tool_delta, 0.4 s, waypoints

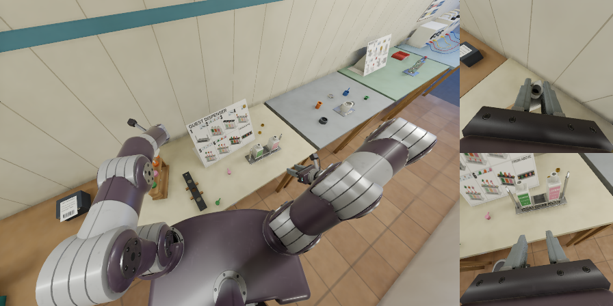R 321 690 374, -34 69 64, 89 0 46, 38. L -420 576 481, -68 61 41, 52 0 86, 23. Base. Camera 1716, 0 82 57, 100 0 0

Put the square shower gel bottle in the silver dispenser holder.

R500500500500500500500 L412549388510500493478 B500500500
